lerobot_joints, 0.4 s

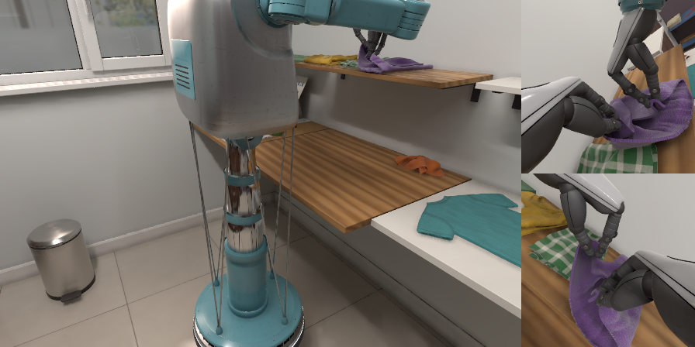R joints 81 21 -71 90 52 -73 63, 557 -9 1226, 1 24 -97, 99 14 5, 0, tips 15 38 126, 22 53 126, 6 51 126. L joints 84 32 -75 81 89 -41 -8, 600 53 1256, 23 -30 -93, -57 73 -38, 0, tips 17 -38 125, 22 -52 126, 3 -48 125. Torso joints 482. Base. Camera -444 -931 1328, 44 80 -41, 87 -49 -2
{"right_j1.pos": 81.4, "right_j2.pos": 20.6, "right_j3.pos": -71.2, "right_j4.pos": 89.9, "right_j5.pos": 52.4, "right_j6.pos": -73.3, "right_j7.pos": 62.8, "right_grip.pos": 0, "right_thumb_x.pos": 15.2, "right_thumb_y.pos": 37.6, "right_thumb_z.pos": 125.5, "right_index_x.pos": 21.8, "right_index_y.pos": 52.8, "right_index_z.pos": 126.4, "right_middle_x.pos": 6.0, "right_middle_y.pos": 51.2, "right_middle_z.pos": 125.9, "left_j1.pos": 84.0, "left_j2.pos": 32.3, "left_j3.pos": -74.8, "left_j4.pos": 80.8, "left_j5.pos": 88.7, "left_j6.pos": -41.1, "left_j7.pos": -7.9, "left_grip.pos": 0, "left_thumb_x.pos": 17.5, "left_thumb_y.pos": -38.3, "left_thumb_z.pos": 125.3, "left_index_x.pos": 21.9, "left_index_y.pos": -52.3, "left_index_z.pos": 126.2, "left_middle_x.pos": 3.3, "left_middle_y.pos": -47.6, "left_middle_z.pos": 125.2, "t1.pos": 482.0, "forward.pos": 0.0, "left.pos": 0.0, "turn_left.pos": 0.0}

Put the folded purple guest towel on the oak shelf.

{"right_j1.pos": 79.3, "right_j2.pos": 20.1, "right_j3.pos": -71.9, "right_j4.pos": 90.0, "right_j5.pos": 50.1, "right_j6.pos": -71.6, "right_j7.pos": 64.2, "right_grip.pos": 0, "right_thumb_x.pos": 20.6, "right_thumb_y.pos": 79.9, "right_thumb_z.pos": 102.6, "right_index_x.pos": 18.5, "right_index_y.pos": 23.7, "right_index_z.pos": 111.3, "right_middle_x.pos": 4.9, "right_middle_y.pos": 37.4, "right_middle_z.pos": 117.8, "left_j1.pos": 84.0, "left_j2.pos": 32.3, "left_j3.pos": -74.8, "left_j4.pos": 80.8, "left_j5.pos": 88.7, "left_j6.pos": -41.1, "left_j7.pos": -7.9, "left_grip.pos": 0, "left_thumb_x.pos": 20.4, "left_thumb_y.pos": -79.3, "left_thumb_z.pos": 102.7, "left_index_x.pos": 18.5, "left_index_y.pos": -25.0, "left_index_z.pos": 111.8, "left_middle_x.pos": 5.6, "left_middle_y.pos": -34.8, "left_middle_z.pos": 117.1, "t1.pos": 482.0, "forward.pos": 0.0, "left.pos": 0.1, "turn_left.pos": 0.0}
